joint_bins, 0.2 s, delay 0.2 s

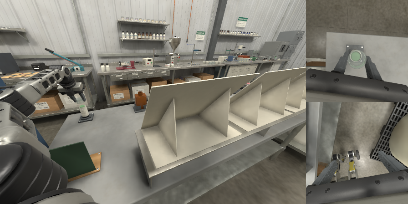R joints 135 53 -108 98 -61 105 -135, 400 -266 305, 0 0 -100, 0 -100 0, 110. L joints 100 92 -86 48 80 -79 3, 292 793 150, 24 27 -93, 75 -66 1, 43. Torso joints 344. Base. Camera 112 56 446, 70 54 -47, 61 -79 0

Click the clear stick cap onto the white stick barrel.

128 128 128 128 128 128 128 255 120 130 120 130 139 140 129 76 128 128 128 128
